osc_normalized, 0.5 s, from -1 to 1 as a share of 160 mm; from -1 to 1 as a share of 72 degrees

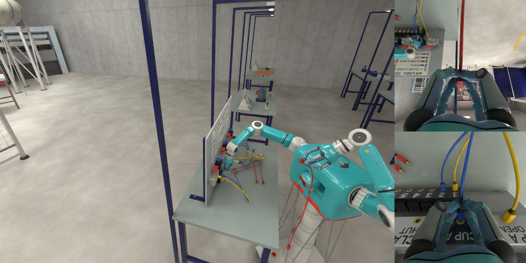R 540 -378 209, 14 -8 -99, 96 26 12, 12, tips 0 -9 123, 8 0 123, 0 17 123, -16 0 123. L 375 196 681, 60 -32 -73, -12 87 -48, 11, tips 0 8 120, 9 0 122, 0 -17 123, -16 0 123. Base. Camera 965 784 1230, -14 -86 -48, -98 18 -2

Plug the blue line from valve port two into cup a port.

[0.026, -0.018, 0.002, 0.000, 0.000, 0.000, 1.00, 0.000, 0.031, -0.038, -0.032, 0.000, -0.063, 0.000, -0.031, -0.056, 0.031, 0.000, -0.056, 0.000, 0.000, 0.000, 0.000, 0.000, 0.000, 1.00, 0.000, 0.000, 0.000, 0.000, 0.000, 0.000, 0.000, 0.000, 0.000, 0.000, 0.000, 0.000, 0.000, 0.000, 0.000]
